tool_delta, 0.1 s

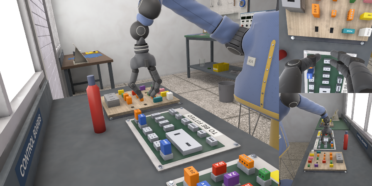R -2 285 899, 0 100 -1, 95 0 32, 28, tips 0 -26 176, 15 24 178, -15 25 178. Base. Camera 1330, -3 30 95, 99 11 0

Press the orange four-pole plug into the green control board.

R550529500499501500501t500500500i500500500m500500500 B500500500
